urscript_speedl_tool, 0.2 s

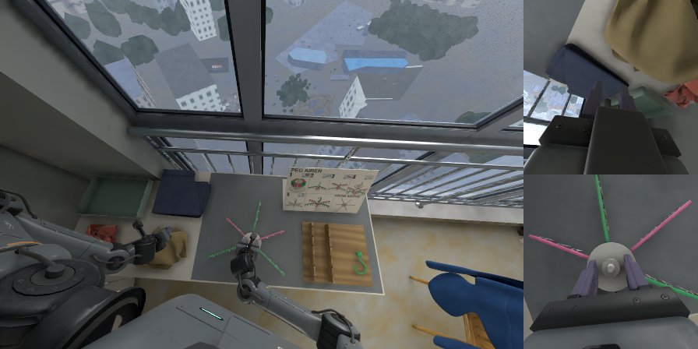R -53 910 29, 9 90 42, 98 0 -21, 46. L -443 833 69, -20 91 37, -88 0 -47, 32. Base. Head 22 67. Camera 1007, 0 92 39, 100 0 0

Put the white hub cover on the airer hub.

speedl(in_tool([0.027, 0.005, -0.057, 0.00, 0.00, 0.00]), a=5) # right
rq_move(129) # right
speedl(in_tool([0.000, 0.000, 0.000, 0.00, 0.00, 0.00]), a=5) # left
rq_move(169) # left
set_base([0.000, 0.000, 0.00])
set_head([0.00, 0.00])
